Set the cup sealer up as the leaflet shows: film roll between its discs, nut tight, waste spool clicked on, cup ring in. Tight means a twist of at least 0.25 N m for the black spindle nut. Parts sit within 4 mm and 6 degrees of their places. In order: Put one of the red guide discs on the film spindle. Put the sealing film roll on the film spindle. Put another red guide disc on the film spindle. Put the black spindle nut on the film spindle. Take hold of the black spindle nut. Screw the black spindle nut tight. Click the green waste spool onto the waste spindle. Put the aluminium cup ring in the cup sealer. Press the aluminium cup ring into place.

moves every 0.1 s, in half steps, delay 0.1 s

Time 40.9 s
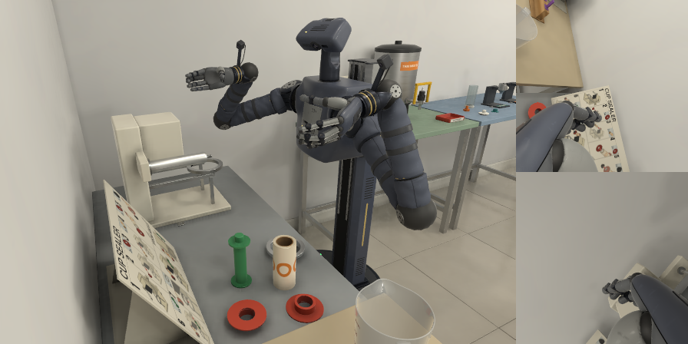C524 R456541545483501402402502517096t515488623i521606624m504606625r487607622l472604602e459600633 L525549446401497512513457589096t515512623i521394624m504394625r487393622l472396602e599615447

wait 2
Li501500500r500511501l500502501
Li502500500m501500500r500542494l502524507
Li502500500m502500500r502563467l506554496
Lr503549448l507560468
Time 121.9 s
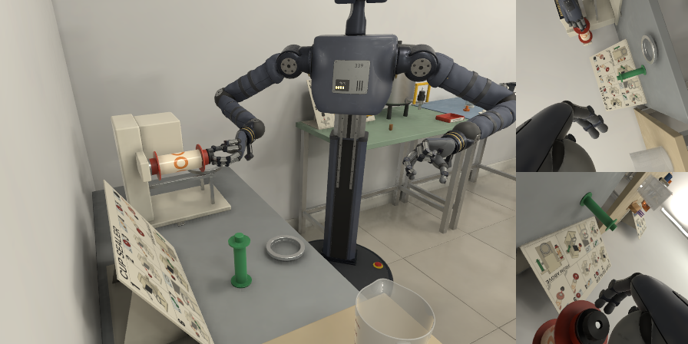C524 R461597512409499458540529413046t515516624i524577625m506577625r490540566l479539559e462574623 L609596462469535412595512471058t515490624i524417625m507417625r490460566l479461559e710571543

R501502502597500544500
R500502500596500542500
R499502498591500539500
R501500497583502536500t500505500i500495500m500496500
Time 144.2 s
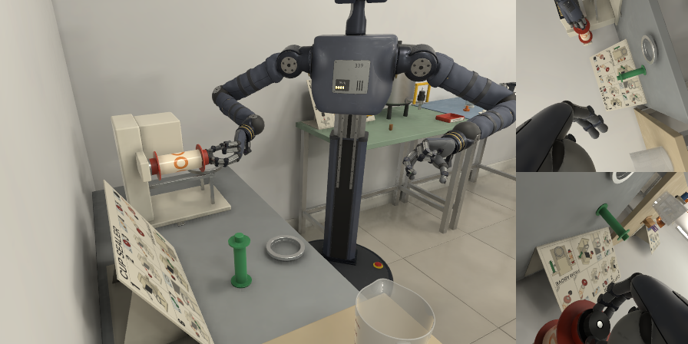C524 R461598512410500457540535415027t516525624i524568625m506568624r490540564l479540558e461573623 L609596462469535412595512471058t515490624i524417625m507417625r490460566l479461559e710571543

Rr500500497l500500498
Rr500500497l501501498
hold
Rr500501497l500501498
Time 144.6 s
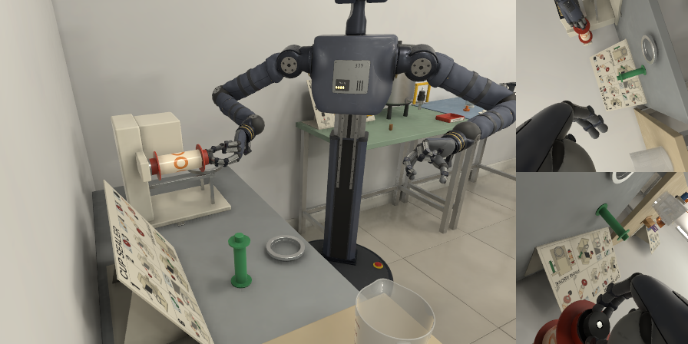C524 R461598512410500457540535415027t515525624i524567625m507568625r490540559l479540554e461573623 L609596462469535412595512471058t515490624i524417625m507417625r490460566l479461559e710571543

R500500500490500497500
R500500500480500490500
R499500498459502481500r499501499l500501498
R499498498439502473500e553560534
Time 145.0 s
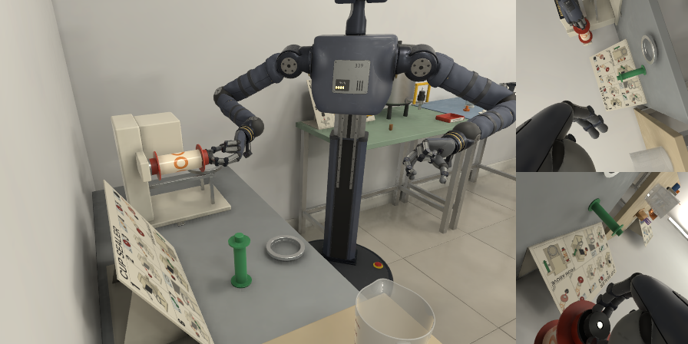C524 R461598512410501457542523412027t514525624i524566625m508568625r490541557l479541552e462574624 L609596462469535412595512471058t515490624i524417625m507417625r490460566l479461559e710571543

R497498499426500467500t507541481i497480493r500501499
R497498499424500466500e580582522
R497500499421500465500r500502499e571574502
R497500499421500465500
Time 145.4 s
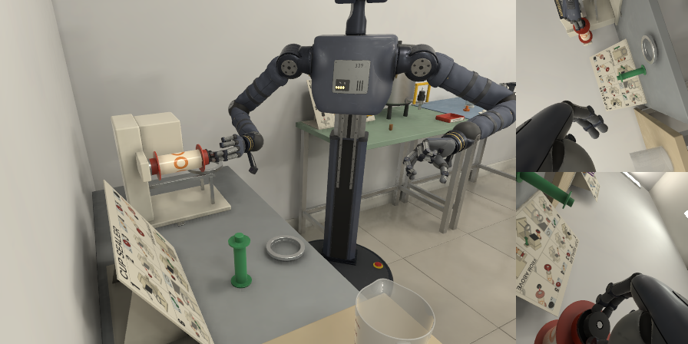C524 R461598512409500458539464416027t514525624i525566625m508568625r490542556l478542551e477589631 L609596462469535412595512471058t515490624i524417625m507417625r490460566l479461559e710571543

R497500499421502463500
R497500499421502463500
R497500497421500463500
R497500497421500463500
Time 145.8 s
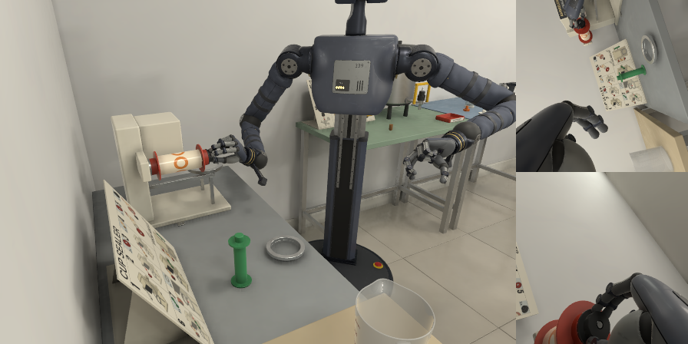C524 R461598512410500457525419447027t514525624i525566625m508568625r490543556l478542551e489602625 L609596462469535412595512471058t515490624i524417625m507417625r490460566l479461559e710571543

R496500499421502463500t508541482m497480491
R496498499421502463500
R495498498421502463500
R495498498420502461500
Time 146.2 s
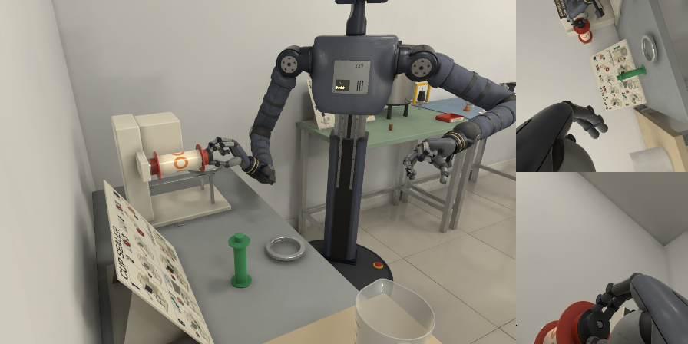C524 R461598512410499457499400503026t514526624i525566625m505567625r490543556l478542551e499611612 L609596462469535412595512471058t515490624i524417625m507417625r490460566l479461559e710571543

R496498499420502461500t510541481
R496498499422500462500
R494500500422500462500
R494500500427500463500
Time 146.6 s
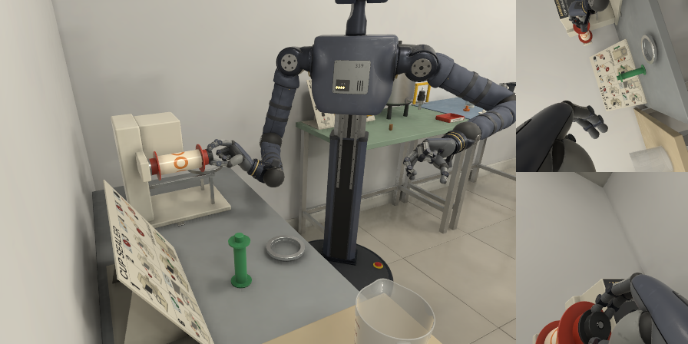C524 R461598512410499457471428563025t511526624i526565625m505568625r490543556l478542551e510616598 L609596461469535412595512471058t515490624i524417625m507417625r490460566l479461559e710571543

R494500500442502470500
R494502500461502480500t516540481m500480491
R494504500479500489500t519540481i495482493
hold
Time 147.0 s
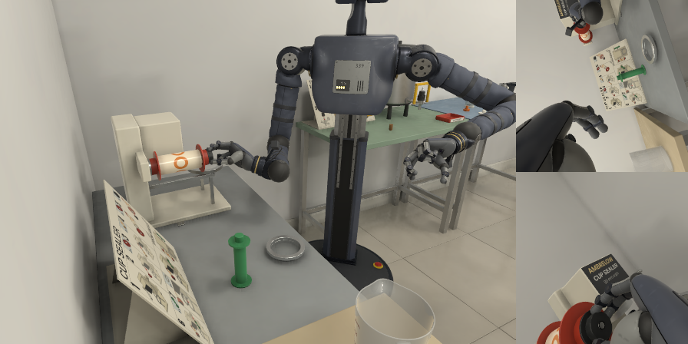C524 R461597511409498458462461584024t507527623i526564625m506569625r490543556l478542551e517617589 L610596462469535412595512471058t515490624i524417625m507417625r490460566l479461559e710571543

Rt521540481m499478491
hold
Rt522541480i494481492
R494504502
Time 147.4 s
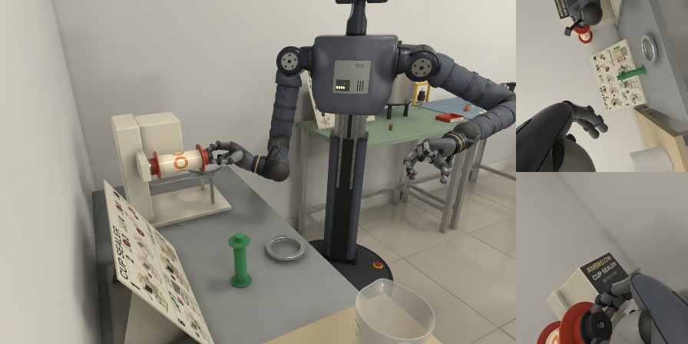C524 R461597511409498458462462584025t508527623i526564625m505568625r490543556l478542551e518617588 L610596462469535412595512471058t515490624i524417625m507417625r490460566l479461559e710571543

R498504505t516536484i495483493m501482492
Rt506516496i499492498m501492498
Rt497500500i501499500m500501500
Rt497499500i501501500m499502500
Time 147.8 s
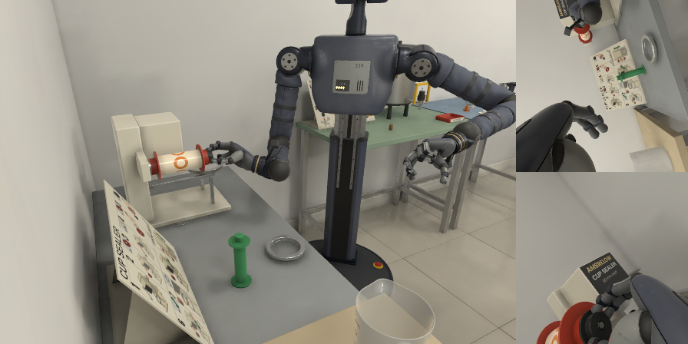C524 R461597512409499458462462584027t512525624i526565625m506569625r490543556l478542551e518617589 L609596461469535412595512471058t515490624i524417625m507417625r490460566l479461559e710571543

R499502503499500496500t498498499i500503500m499503500
R498502501t499498499i500504500m499504500
Rt502491500i500510500m500510500r500498504l500499503
Rt504492500i498509500m501506500
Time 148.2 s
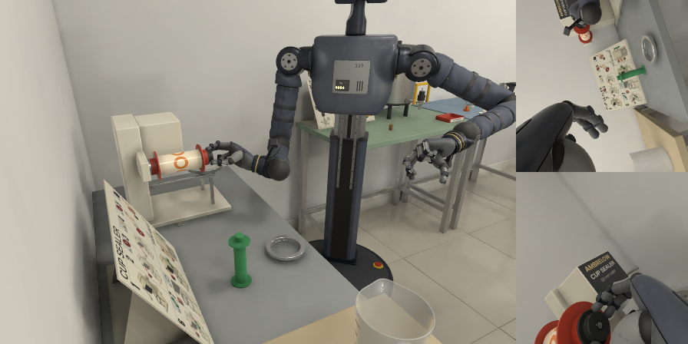C524 R460598512409500458461464585035t509521623i526570625m504573625r490543556l478542551e518617589 L609596462469535412595512471058t515490624i524417625m507417625r490460566l479461559e710571543

Rt504496501m502502500r500498507l501498506
Rt503500500l500499503
Ri499500500r500500504
R500500500t501501500r500500502l500500502
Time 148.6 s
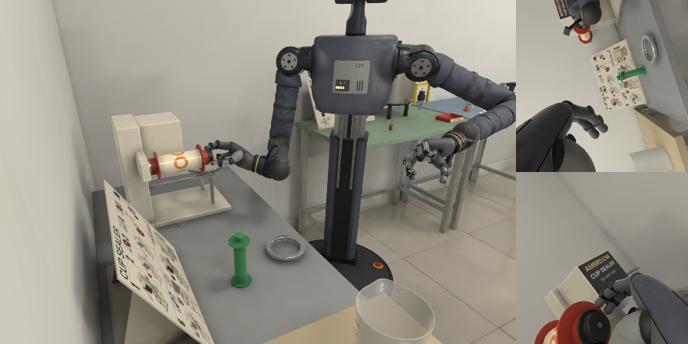C524 R460598512409500458461464585047t514516624i524578625m506577625r490540563l478540556e518617589 L609596462469535412595512471058t515490624i524417625m507417625r490460566l479461559e710571543

Rr500500502
hold
Rr500500501l501500501
hold
R505500502l500500501
R510500505
R517498505502498499500
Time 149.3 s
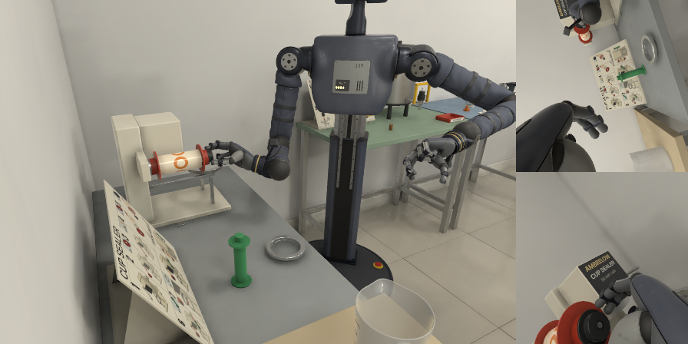C524 R461598512409500458461464585046t514516624i524577625m506577625r490541566l479540559e518617589 L609596462469535412595512471058t515490624i524417625m507417625r490460566l479461559e710571543

R522496503504496499500
R525492497510490498500
R524488489515486499500
R518482479519482500500e476496517
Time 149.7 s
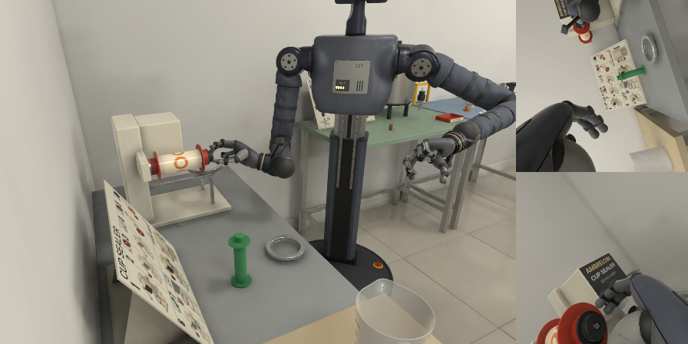C524 R465597512410502456459462583046t514516624i524577625m506577625r490541566l478540559e520618592 L609596462469535412595512471058t515490624i524417625m507417625r490460566l479461559e710571543

R511478471523478498500t501502500i500498500m500498500e454492513
R506478464525474497500t501503500m500499500e455492510
R505478462526474497500t501516498i499492499m500493499r500500498l501500499e467494508
R505476462526474497500t500501500i500499500m500499500r500499500l501499501
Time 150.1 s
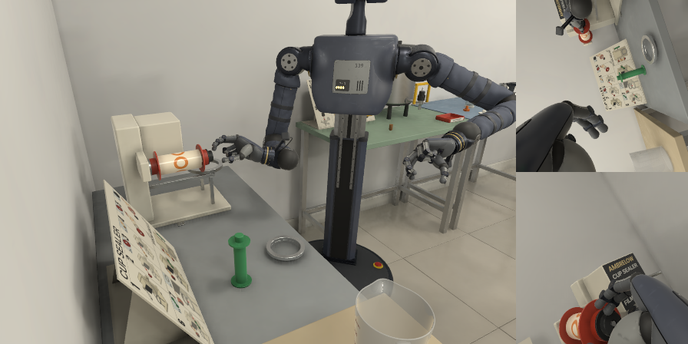C524 R469593505420512442445449566043t515518624i524576625m506576625r490541566l478540559e513617594 L609596462469535412595512471058t515490624i524417625m507417625r490460566l479461559e710571543

R505476460526474497500t501514497i500492499m500492498r500500499l500500499
R505482462525474497500t500495501i501501501m500501501r500500501l500500501
R504488464525474497500m500501501
R502496465526472497500
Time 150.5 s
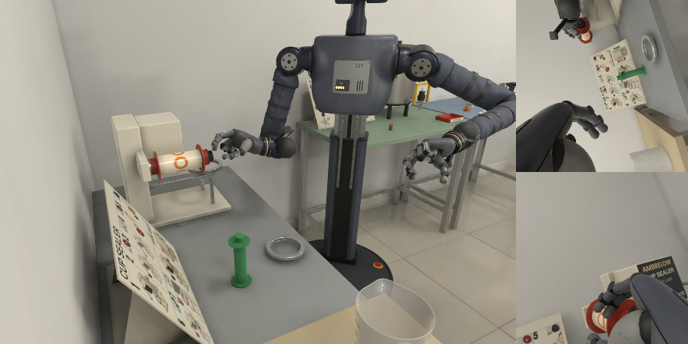C524 R470589497431525432434441546026t516529623i523570625m506570624r490540565l479539559e507615595 L609596462469535412595512471058t515490624i524417625m507417625r490460566l479461559e710571543

R503504467526472497500i500501500
R506510468524474496500
R506514468524474496500e465484502
R506514468526474497500e460482500
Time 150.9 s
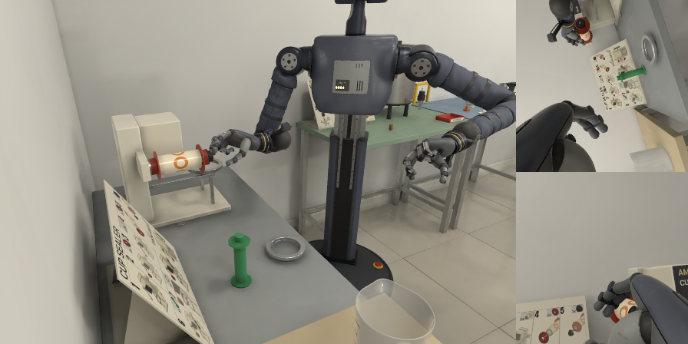C524 R472590489448543426425436516036t515521624i524573626m506573625r490540566l479539560e501613595 L609596462469535412595512471058t515490624i524417625m507417625r490460566l479461559e710571543

R506514468526474497500e462482495
R506516468526474495500e461482493
R506514468526474495500
R505514466526474497500
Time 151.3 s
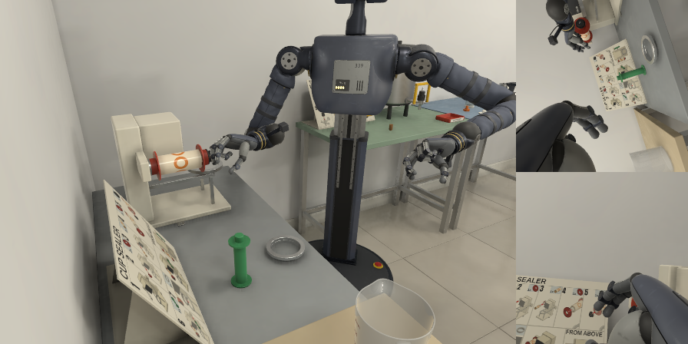C524 R474594481464558427423438488037t515521624i524573626m506573625r490540566l479539560e493609594 L609596462469535412595512471058t515490624i524417625m507417625r490460566l479461559e710571543

R504514464526474497500
R507516461526474497500
R508514457528476496500
R509514450529478498500
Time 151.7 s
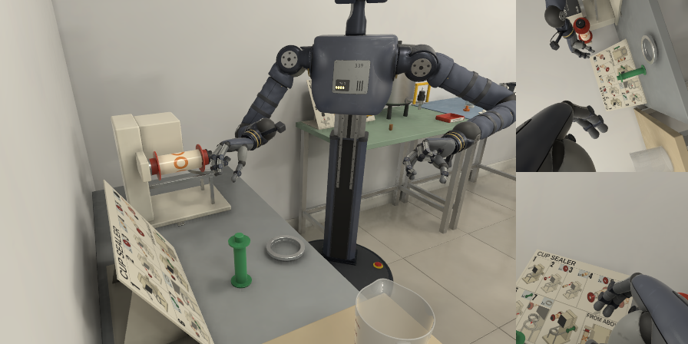C524 R475597475477571434426443465037t515521624i524573626m506573625r490540566l479539560e485604589 L609596462469535412595512471058t515490624i524417625m507417625r490460566l479461559e710571543

R510514445529478498500
R511514443531480497500
R511514443531480497500e487462430
R512514440530480500500e493460428
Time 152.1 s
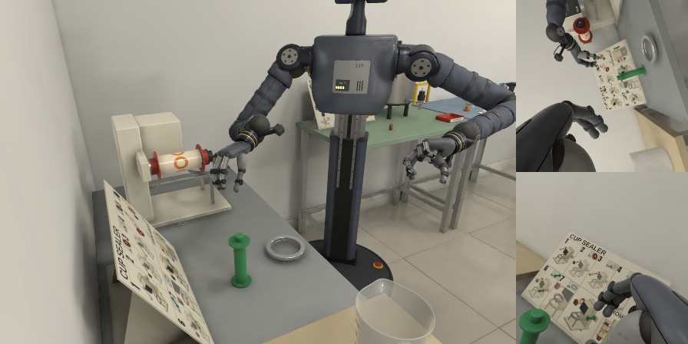C524 R478602462490587451434457439037t515521624i524573626m506573625r490540566l479539560e481597576 L609596462469535412595512471058t515490624i524417625m507417625r490460566l479461559e710571543

R512514440530480500500
R512516440531480497500
R512516440531480497500
R512514440530480500500
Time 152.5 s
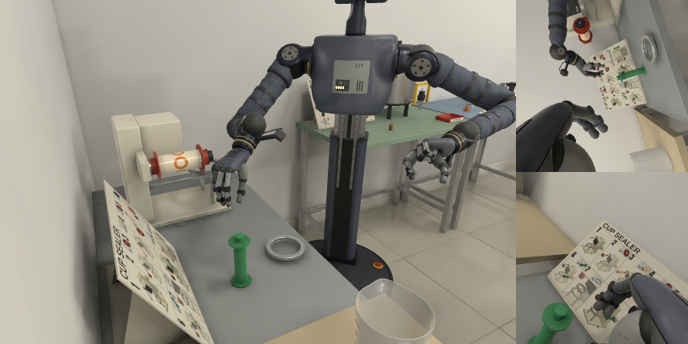C524 R481606450497596472444475421037t515521624i524573626m506573625r490540566l479539560e481589560 L609596462469535412595512471058t515490624i524417625m507417625r490460566l479461559e710571543

R511512443528480501500
R510512452523482500500
R510510462519486500500
R506506475513492500500
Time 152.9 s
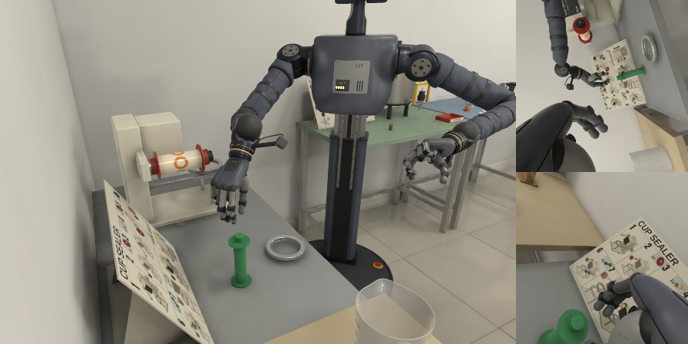C524 R484609439500600493457493410037t515521624i524573626m506573625r490540566l479539560e487578543 L609596461469535412595512471058t515490624i524417625m507417625r490460566l479461559e710571543

R503502484506496500500
R502502493504498501500
hold
hold
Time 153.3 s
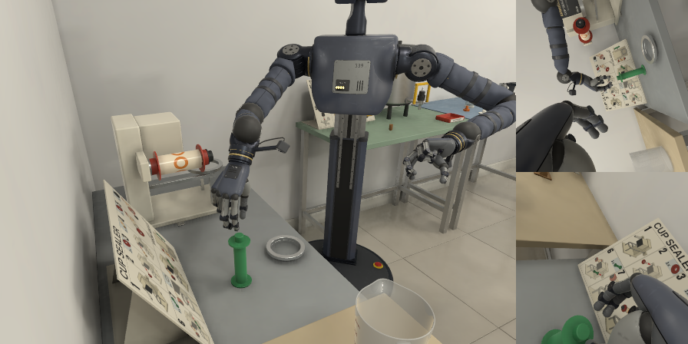C524 R485610435500600500461500408037t515521624i524573626m506573625r490540566l479539560e491573537 L609596462469535412595512471058t515490624i524417625m507417625r490460566l479461559e710571543

R498508501498500501500
R498516501
R501528502
R503538501
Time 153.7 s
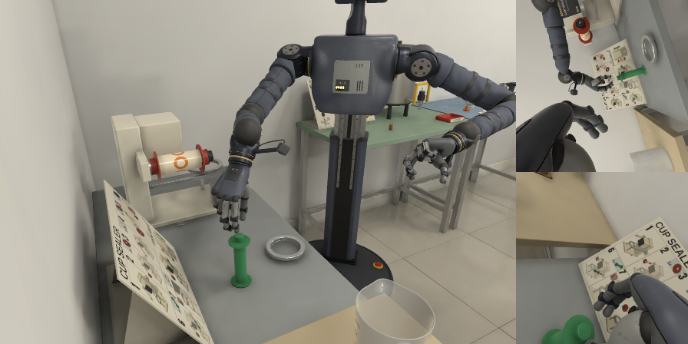C524 R485612435500600500461500408037t515521624i524573626m506573625r490540566l479539560e491574537 L609596462469535412595512471058t515490624i524417625m507417625r490460566l479461559e710571543

R500540500
R500534500
R501524502
R501514502
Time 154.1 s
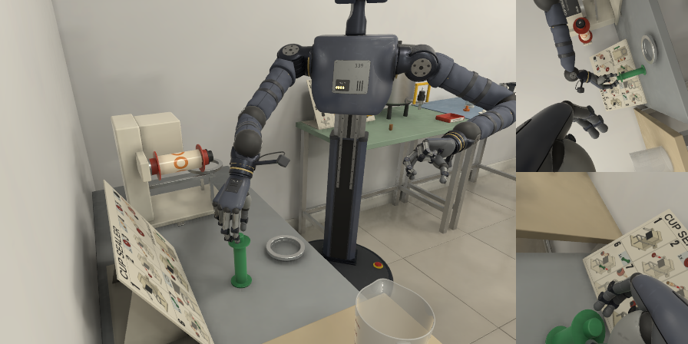C524 R485620435500600500461500408037t515521624i524573626m506573625r490540566l479539560e493576538 L609596462469535412595512471058t515490624i524417625m507417625r490460566l479461559e710571543

R500506500
hold
hold
Rt500504500i500495500m500496500
Rt500505500i500494500m500495500
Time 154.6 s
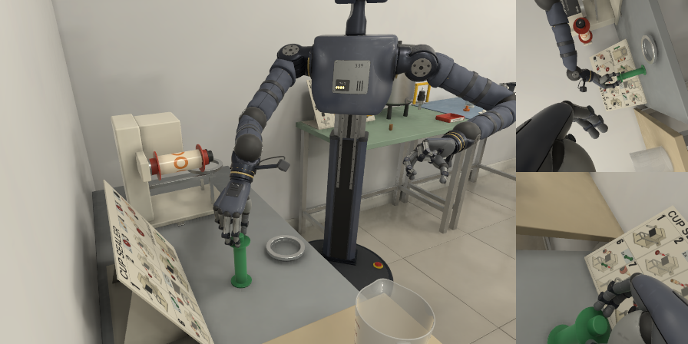C524 R485622435500600500461500408037t515521624i524573626m506572625r490540566l479539560e493577538 L609596462469535412595512471058t515490624i524417625m507417625r490460566l479461559e710571543

Rt500505500i500499500m500495500
R500500500500498500500t500504500m500495500
Rt500504500m500495500
R498500501t500504500m500495500
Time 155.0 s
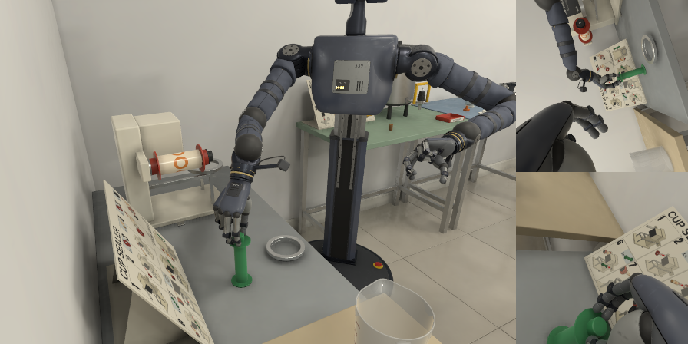C524 R485622435500600500461500408028t515526624i524569626m506567625r490540566l479539560e493577538 L609596462469535412595512471058t515490624i524417625m507417625r490460566l479461559e710571543

Rt500504500m500495500
Rt500505500m500495500
Rt500504499i499497499m500498499
Rt501513496i499492498m500495497r500500498l500500498
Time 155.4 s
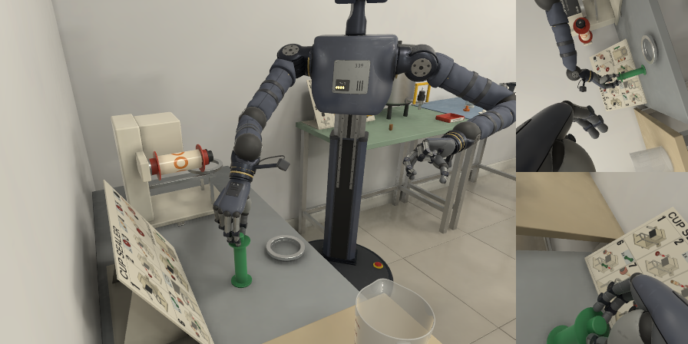C524 R485622435500600500462500408023t515529625i524571626m506561626r490540566l479539560e493577538 L609596462469535412595512471058t515490624i524417625m507417625r490460566l479461559e710571543

Rt502522492i499488497m499490495r500500497
Rt501519493i499492498r500500497l501500497
Rt500514496i499496499r500500497
Rr500500497l501501498
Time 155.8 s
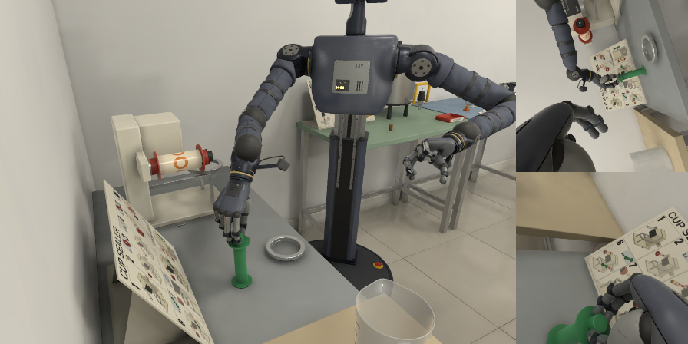C524 R485622435500600500462500408015t517533624i523564624m506562625r490540563l479539557e493577538 L609596462469535412595512471058t515490624i524417625m507417625r490460566l479461559e710571543

Ri500495499r500500497l500500498
Rt499515495r500500497l500500498
Rl500500498
Rt499516494m500489495r500501497l500501498
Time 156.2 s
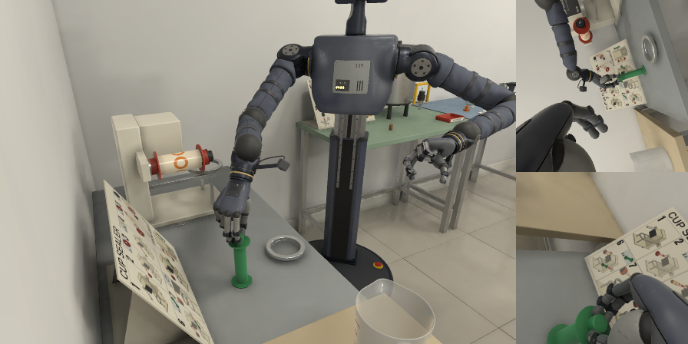C524 R485622435500600500462500408015t516532624i523564624m505562625r490540560l479540555e493577538 L609596462469535412595512471058t515490624i524417625m507417625r490460566l479461559e710571543

R500496500t499517494l500501498
R500490500i499494498l500501498
R501478502497500499500m500488495r499501499
R503470509496500499500t500518494l500501499
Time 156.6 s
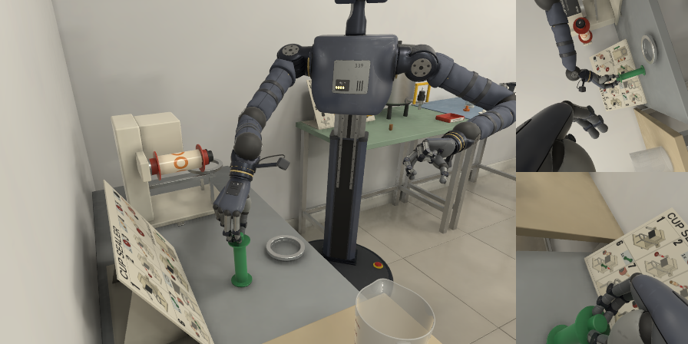C524 R485620435500600499462499408015t516532624i523564624m506562625r490541557l478541552e493577538 L609596461469535412595512471058t515490624i524417625m507417625r490460566l479461559e710571543

R511464524492500501500r499501499
R519462540486500503500t500520493i499493498m500487494r500502499
R526468561478500504500e456542573
R534472577472498504500
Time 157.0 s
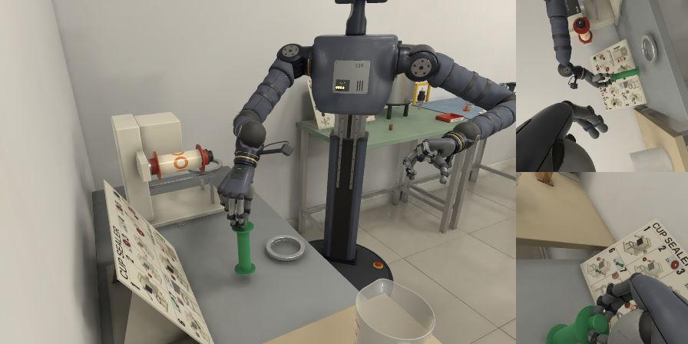C524 R488613441498600490462491408015t516532624i523563624m506562625r490543556l478542551e488581545 L609596461469535412595512471058t515490624i524417625m507417625r490460566l479461559e710571543

R542476591468498505500
R546480598465498504500
R547482600463498505500
R547482600463498505500
